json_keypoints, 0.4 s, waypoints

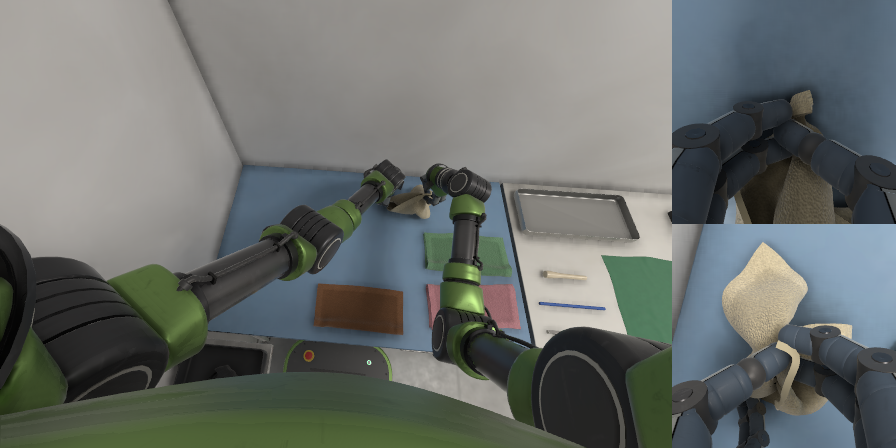R 634 -235 898, 24 0 -97, -82 -53 -20, 0, tips 0 -5 141, 12 5 144, -12 7 144. L 647 -109 816, 0 0 -100, 94 -34 0, 0, tips 0 2 142, 12 -4 146, -12 2 143. Base. Head 6 63. Camera 97 5 1692, 45 5 -89, 10 -99 0
{"right": {"points": [605.0, -235.2, 1014.8, 641.9, -230.1, 900.3, 625.5, -240.7, 896.3], "thumb": [0.0, -4.6, 141.1], "index": [11.5, 5.3, 143.6], "middle": [-11.5, 7.0, 144.3]}, "left": {"points": [646.2, -108.8, 936.1, 655.9, -112.0, 816.2, 637.1, -105.3, 816.1], "thumb": [0.0, 2.3, 141.5], "index": [11.5, -3.7, 146.0], "middle": [-11.5, 1.6, 143.3]}, "base": [0.0, 0.0, 0.000], "head": [0.101, 1.100]}

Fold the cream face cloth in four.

{"right": {"points": [605.2, -235.2, 1014.7, 642.1, -230.1, 900.2, 625.6, -240.7, 896.2], "thumb": [0.0, 15.7, 128.3], "index": [11.5, -11.5, 134.8], "middle": [-11.5, -11.7, 134.6]}, "left": {"points": [645.4, -107.9, 950.8, 654.8, -111.2, 830.8, 636.0, -104.4, 830.8], "thumb": [0.0, -20.9, 125.7], "index": [11.5, 19.8, 132.3], "middle": [-11.5, 18.8, 133.0]}, "head": [0.103, 1.100]}
